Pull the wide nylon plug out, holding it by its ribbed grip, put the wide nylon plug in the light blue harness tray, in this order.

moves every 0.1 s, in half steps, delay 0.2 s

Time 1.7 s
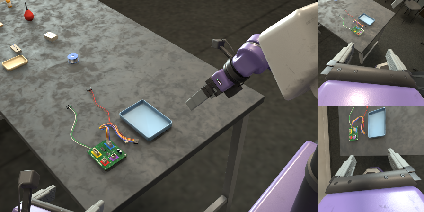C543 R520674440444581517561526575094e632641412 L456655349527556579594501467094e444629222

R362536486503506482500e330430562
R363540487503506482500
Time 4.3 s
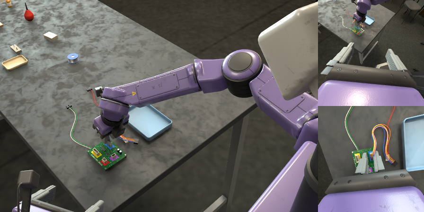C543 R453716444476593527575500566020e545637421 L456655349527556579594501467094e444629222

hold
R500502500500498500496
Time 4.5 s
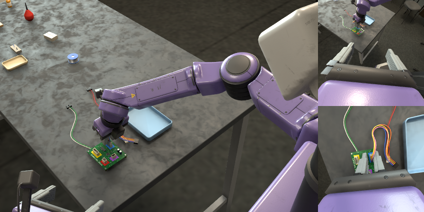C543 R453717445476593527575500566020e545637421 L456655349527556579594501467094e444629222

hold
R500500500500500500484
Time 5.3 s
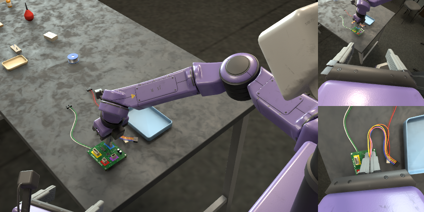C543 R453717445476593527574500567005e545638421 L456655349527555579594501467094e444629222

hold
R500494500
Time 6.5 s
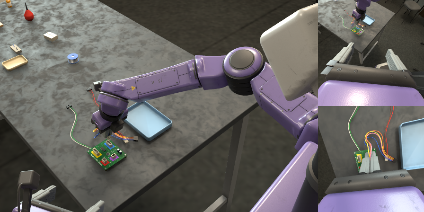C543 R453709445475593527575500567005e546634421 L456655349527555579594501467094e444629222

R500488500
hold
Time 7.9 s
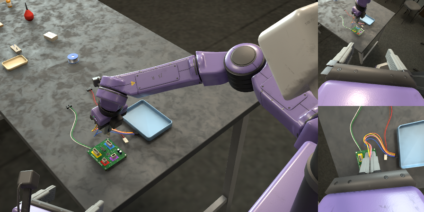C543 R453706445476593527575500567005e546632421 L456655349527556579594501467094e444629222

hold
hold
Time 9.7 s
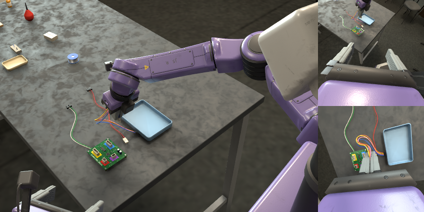C543 R463696452477593528578500563005e555626425 L456655349527555579594501467094e444629222

R607534576500522500500
R590566563499518498500
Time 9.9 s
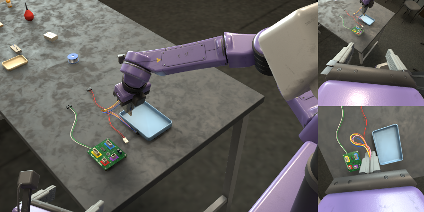C543 R474696460479593530582500557005e566625428 L456655349527555579594501467094e444629222

R569590550500514500500
R544598532
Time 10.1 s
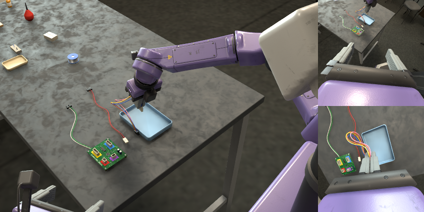C543 R481698464480593530585500553005e569625429 L456655349527555579594501467094e444629222

R525592520
R514572508
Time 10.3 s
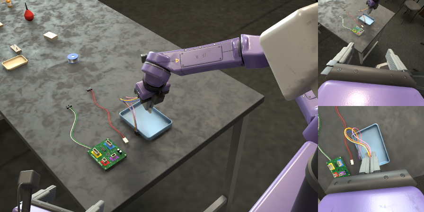C543 R486705468482593531586500550005e573628430 L456655349527555579594501467094e444629222

R506554503
R503538501
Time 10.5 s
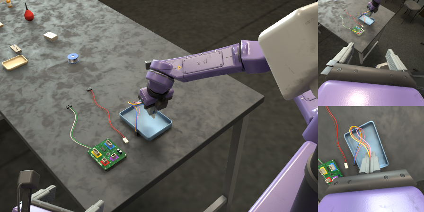C543 R488714470482593531587500549005e573632431 L456655349527556579594501467094e444629222

R500528500
R500518500
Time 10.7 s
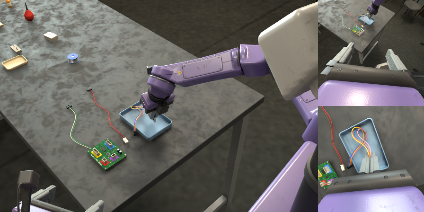C543 R488717470482593531587500549005e573633431 L456655349527556579594501467094e444629222

hold
hold
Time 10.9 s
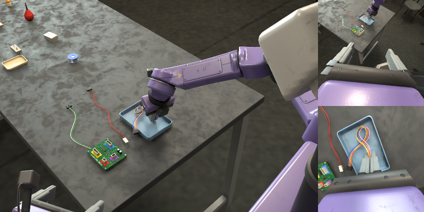C543 R488719470482593531587500549005e572634431 L456655349527556579594501467094e444629222

hold
hold
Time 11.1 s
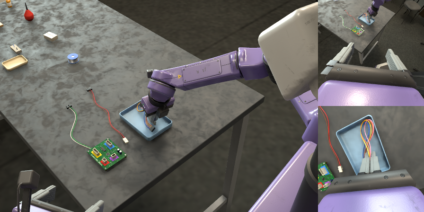C543 R488719470482593531587500549005e572635431 L456655349527555579594501467094e444629222

hold
R502500499500500500531
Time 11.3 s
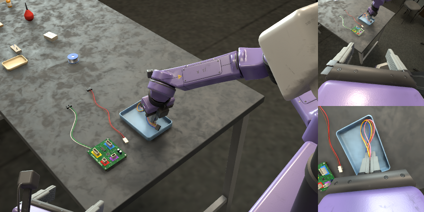C543 R488719470482593531587500549005e572635431 L456655349527555579594501467094e444629222

hold
hold
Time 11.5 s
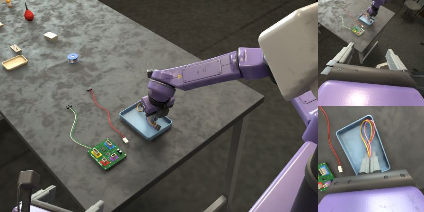C543 R488719470482593531587500549008e572635431 L456655349527555579594501467094e444629222

R500500500
R499494498
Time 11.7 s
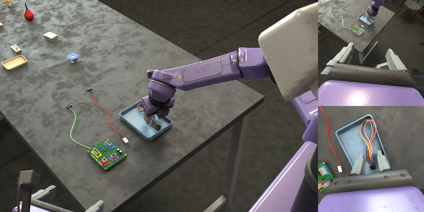C543 R489719470482593531587500549036e572635431 L456655349527556579594501467094e444629222

R501484495
R506470490
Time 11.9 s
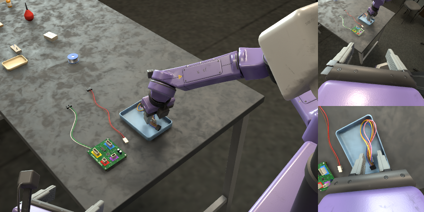C543 R489719470482593531587500549036e572635431 L456655349527556579594501467094e444629222

R510456485
R513440479500500500524
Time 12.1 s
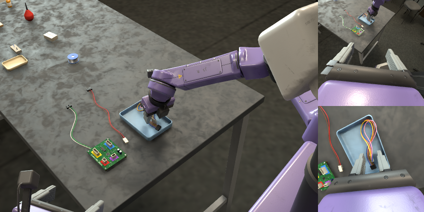C543 R488718470482593531587500549036e572635431 L456655349527556579594501467094e444629222

R515424475
R516414472
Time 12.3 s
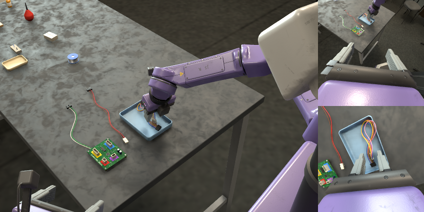C543 R489715468482593531587500549036e574633431 L456655349527555579594501467094e444629222

R516414472
R515426475
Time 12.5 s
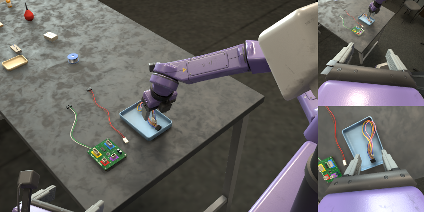C543 R491707466481593532587501549060e578629431 L456655349527555579594501467094e444629222

R512444481499500498500
R509462488
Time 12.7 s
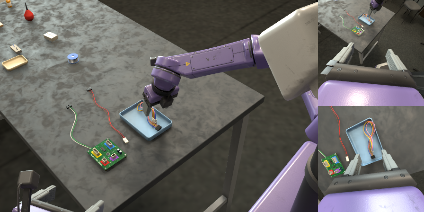C543 R492701464481593532587501549060e581626430 L456655349527555579594501467094e444629222

hold
hold
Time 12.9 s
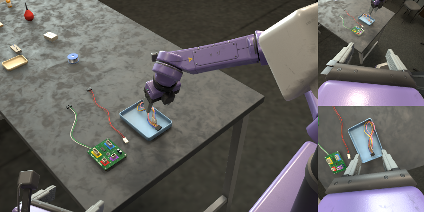C543 R493697462482593531587500550060e582624430 L456655349527555579594501467094e444629222

hold
hold
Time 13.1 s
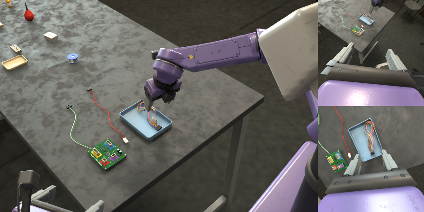C543 R493696462482593531587500549060e583624430 L456655349527555579594501467094e444629222

hold
hold
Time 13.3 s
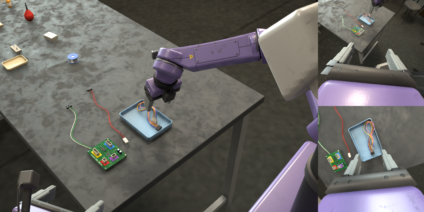C543 R493696462482593531587500549060e583624430 L456655349527556579594501467094e444629222

hold
hold
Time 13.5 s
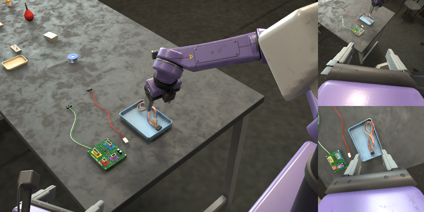C543 R493696462482593531587500549060e583623430 L456655349527556579594501467094e444629222

hold
hold
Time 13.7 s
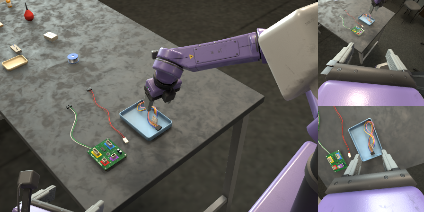C543 R493696462482593531587500549060e583623430 L456655349527555579594501467094e444629222

hold
hold
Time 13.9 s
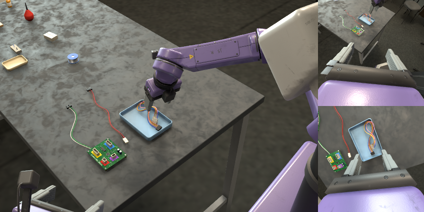C543 R493696462482593531587500549060e583624430 L456655349527556579594501467094e444629222

hold
hold
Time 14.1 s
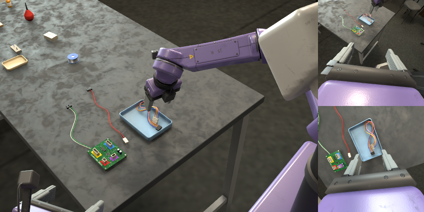C543 R493696462482593531587500549060e583624430 L456655349527555579594501467094e444629222

hold
hold
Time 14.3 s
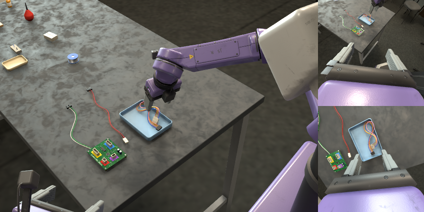C543 R493696462482593531587500549060e583624430 L456655349527556579594501467094e444629222

hold
hold
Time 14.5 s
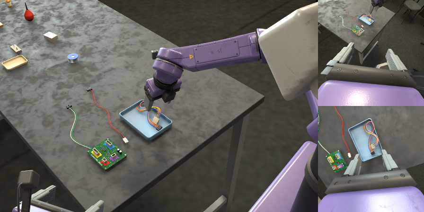C543 R493696462482593531587500549060e583624430 L456655349527556579594501467094e444629222

hold
hold
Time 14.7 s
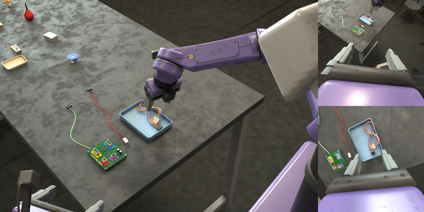C543 R493696462482593531587500549060e583624430 L456655349527556579594501467094e444629222

hold
hold
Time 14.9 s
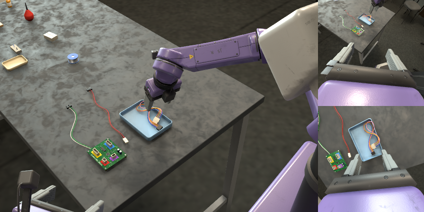C543 R493696462482593531587500549060e583624430 L456655349527556579594501467094e444629222

hold
hold
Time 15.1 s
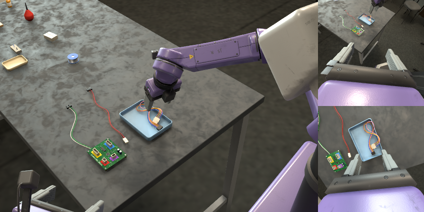C543 R493696462482593531587500549060e583624430 L456655349527556579594501467094e444629222

hold
hold
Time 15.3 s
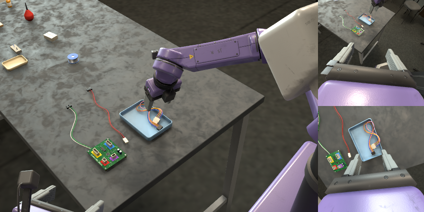C543 R493696462482593531587500549060e583624430 L456655349527556579594501467094e444629222

hold
hold
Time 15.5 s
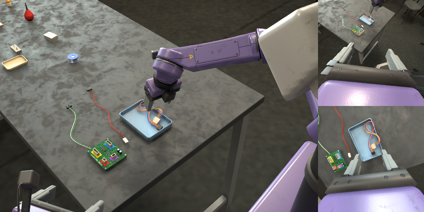C543 R493696462482593531587500549060e583624430 L456655349527556579594501467094e444629222

hold
hold
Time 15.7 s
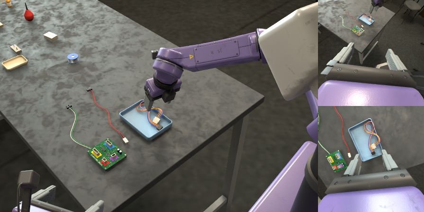C543 R493696462482593531587500549060e583624430 L456655349527556579594501467094e444629222

hold
hold
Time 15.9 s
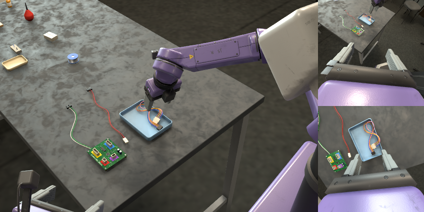C543 R493696462482593531587500549060e583624430 L456655349527556579594501467094e444629222

hold
hold
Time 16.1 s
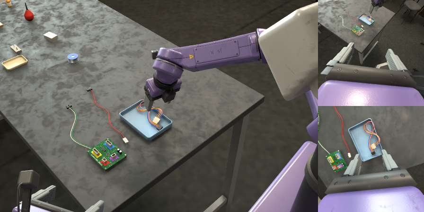C543 R493696462482593531587500549060e583624430 L456655349527556579594501467094e444629222

done
